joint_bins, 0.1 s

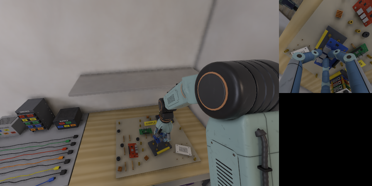R joints 1 22 114 -1 42 -17, 427 -12 131, -5 -1 -100, 96 28 -6, 15, tips 0 -18 146, 11 8 145, -12 8 145. Torso joints 313. Base. Camera 56 195 734, 81 -14 -56, -17 -99 0

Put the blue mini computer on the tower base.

128 129 128 128 127 128 1 128 128 128 128 128 128 128 128 128 128 128 128 128
